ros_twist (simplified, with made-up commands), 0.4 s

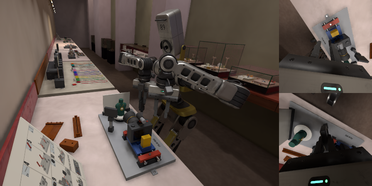R 334 140 993, 1 0 -100, -64 77 0, 15. L 379 380 1052, 0 0 -100, 76 -65 0, 30. Base. Camera 709 805 1354, -43 -82 -38, -89 44 7

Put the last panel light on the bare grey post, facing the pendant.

right_twist: {linear: {x: 0.000, y: 0.000, z: -0.026}, angular: {x: 0.00, y: 0.00, z: 0.02}}
right_gripper: {position: 0.007}
left_twist: {linear: {x: 0.000, y: 0.000, z: 0.000}, angular: {x: 0.00, y: 0.00, z: 0.00}}
left_gripper: {position: 0.030}
cmd_vel: {linear: {x: 0.000, y: 0.000}, angular: {z: 0.000}}
